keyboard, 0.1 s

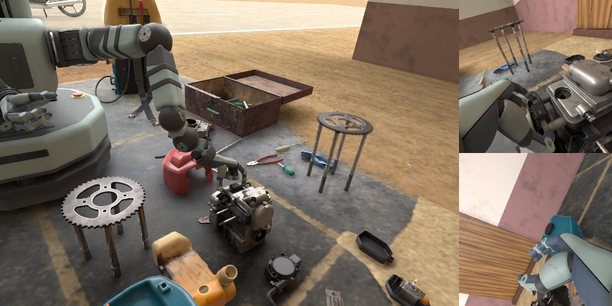R -345 224 528, 96 -29 0, 11 37 -92, 34, tips 13 16 105, 19 63 105, 6 62 105, -9 34 55. L 49 502 654, 35 83 -43, -78 1 -62, 39, tips 10 -3 97, 12 -72 98, 5 -38 52, -8 -36 47. Camera 646, 3 51 86, 100 -6 0

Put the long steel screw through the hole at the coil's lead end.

R> x1 L> x15
